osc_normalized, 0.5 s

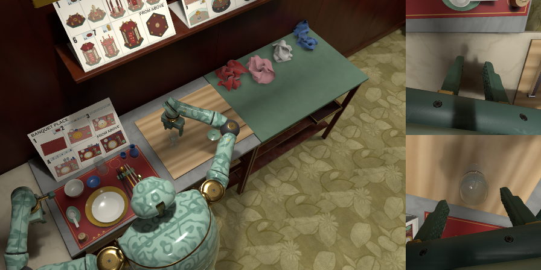R 533 -323 167, 1 0 -100, -90 -44 -1, 77. L 472 391 194, -1 0 -100, -96 26 1, 29. Base. Camera -292 161 1627, 41 -34 -84, -60 -80 3

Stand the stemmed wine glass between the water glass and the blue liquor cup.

[-0.006, -0.002, -0.083, 0.011, -0.007, 0.006, -0.39, 0.000, 0.000, 0.000, 0.000, 0.000, 0.000, 0.47, 0.000, 0.000, 0.000]
